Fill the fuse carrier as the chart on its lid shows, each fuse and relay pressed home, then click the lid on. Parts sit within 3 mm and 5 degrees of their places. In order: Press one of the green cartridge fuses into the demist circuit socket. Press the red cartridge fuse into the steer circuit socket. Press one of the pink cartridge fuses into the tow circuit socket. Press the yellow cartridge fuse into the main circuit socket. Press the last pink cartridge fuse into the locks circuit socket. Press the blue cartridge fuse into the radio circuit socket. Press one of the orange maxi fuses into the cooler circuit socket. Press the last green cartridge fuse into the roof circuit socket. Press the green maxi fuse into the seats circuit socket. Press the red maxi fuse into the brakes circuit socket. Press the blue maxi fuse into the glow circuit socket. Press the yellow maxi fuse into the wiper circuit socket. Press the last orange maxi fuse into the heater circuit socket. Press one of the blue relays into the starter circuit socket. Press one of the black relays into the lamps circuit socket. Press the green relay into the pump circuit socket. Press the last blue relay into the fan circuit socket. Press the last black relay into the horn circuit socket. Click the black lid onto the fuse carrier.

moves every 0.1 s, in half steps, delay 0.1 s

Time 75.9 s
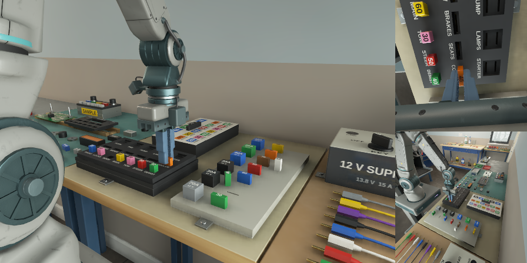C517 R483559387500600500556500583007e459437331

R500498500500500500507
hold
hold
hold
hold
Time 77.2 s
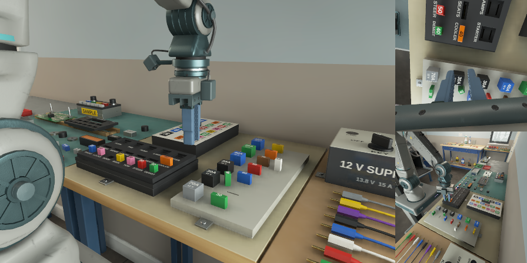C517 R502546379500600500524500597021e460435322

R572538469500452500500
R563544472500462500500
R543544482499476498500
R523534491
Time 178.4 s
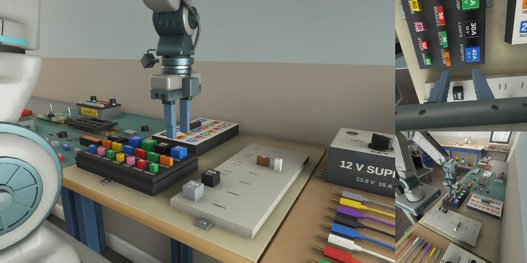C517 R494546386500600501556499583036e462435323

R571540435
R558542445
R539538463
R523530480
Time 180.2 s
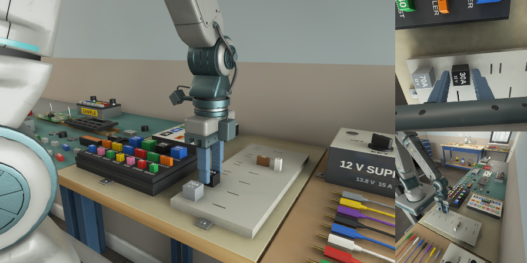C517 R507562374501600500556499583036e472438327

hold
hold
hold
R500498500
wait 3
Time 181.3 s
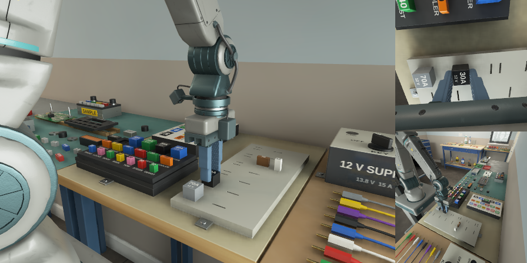C517 R507562374501600500556500583026e472438327

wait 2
R498470501
R494438506
R476418521
R454424541
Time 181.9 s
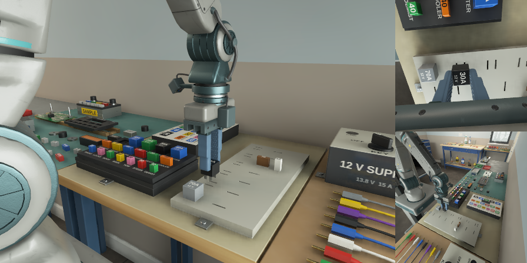C517 R505552376501600500556500583026e466436323

R435440559
R427452564
R421464567
R421470570
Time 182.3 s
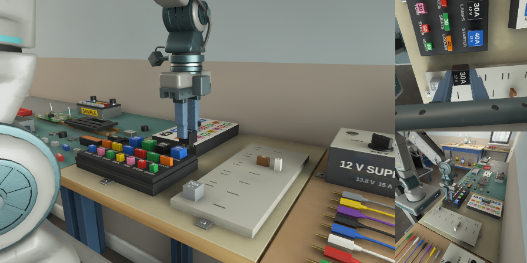C517 R491541388501600500556500583026e460435322

R419478571
R417482572
R417488572
R418492574
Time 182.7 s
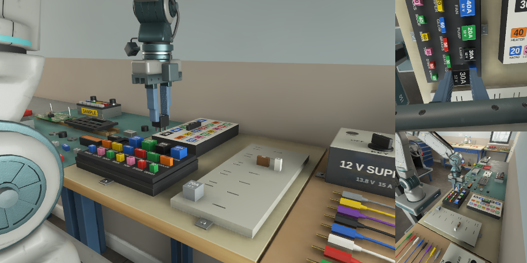C517 R475537403500600499556500583026e460436328

R418498574
R417504572
R419516571503500501500
R425532565
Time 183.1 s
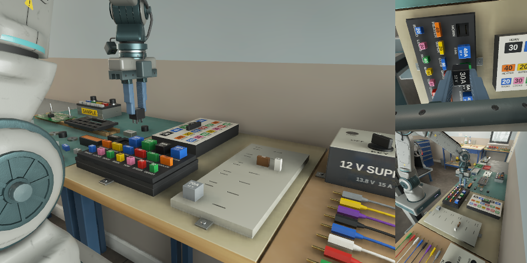C517 R458538417500600500556500583026e461440340

R443552550e508530565
R466564529
R487558513
R497542502
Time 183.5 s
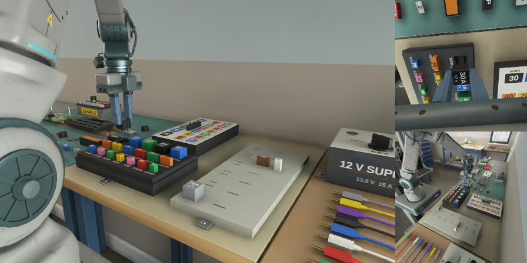C517 R450549425500600500556500583026e462445351

R500522500
hold
hold
R500500500
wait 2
R502506499
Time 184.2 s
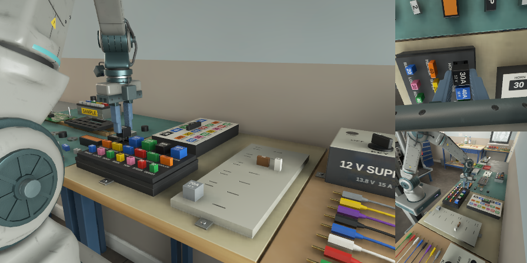C517 R450552425500600500556500583026e462446352

R501514497
R499516498
R500514500
R500510500
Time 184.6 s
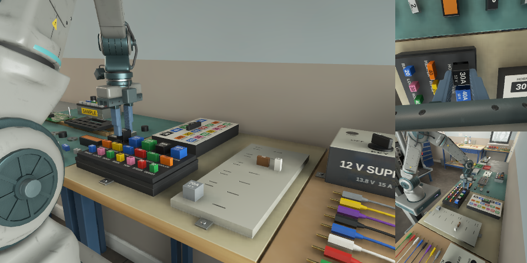C517 R450555425500600500556500583026e463446354

hold
R502506499
hold
hold
R502516499
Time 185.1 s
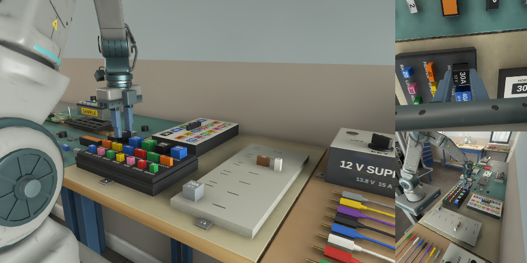C517 R450555425500600501556499583026e463447354

R502528499
R502534499
R502538499
R502542499
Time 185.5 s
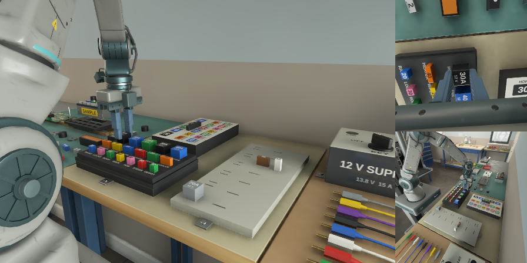C517 R450557425500600501556499583026e463447355

R502542499
hold
hold
R502520499
R500508500500500500500
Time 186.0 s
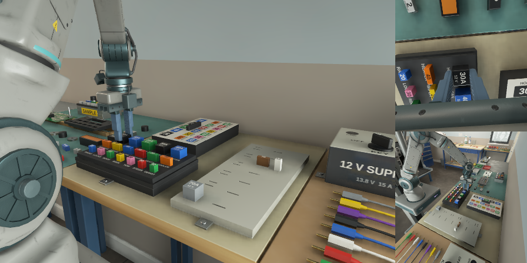C517 R450558425500600501556499583026e463447355

R500502500
R500498500
hold
hold
R500498500500500500510
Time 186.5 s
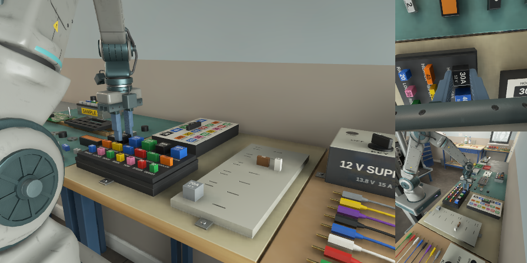C517 R450558425500600501556499583026e462447355

R500498500500500500507
hold
hold
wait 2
R502472499
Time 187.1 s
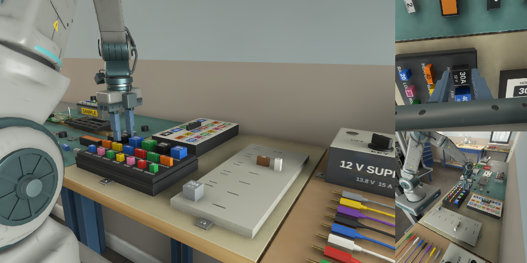C517 R450557425500600501556499583033e462447355

R506446503500498500500
R523436515500484500500
R542452528500468500500
R559470542500454500500e539514512
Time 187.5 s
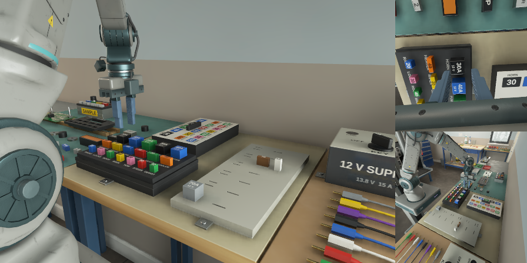C517 R454547428500600501547499588033e464445351

R566482545500444500494
R569492545500440500500
R568496548500438500500
R568502548500438500500
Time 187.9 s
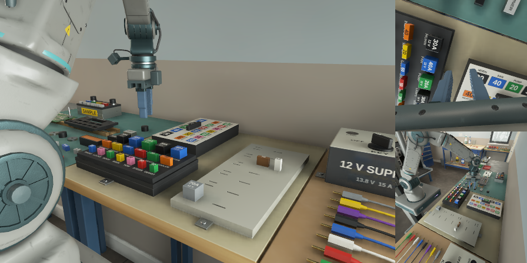C517 R467544437500600501509499600027e473450356

R567504546499438498500
R567508546499438498500
R567510546500438500500
R569516545500438500500
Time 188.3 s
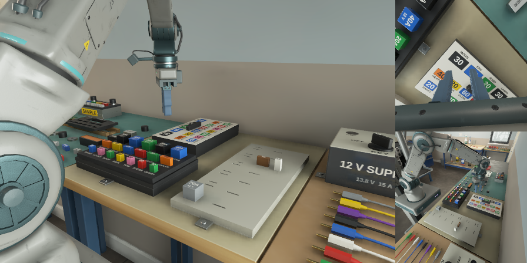C517 R481545446500600500466500594027e482458363

R566518545500438500500
R562522542502438499500e545556534
R557526541502440499500e543556530
R542530528502448499500
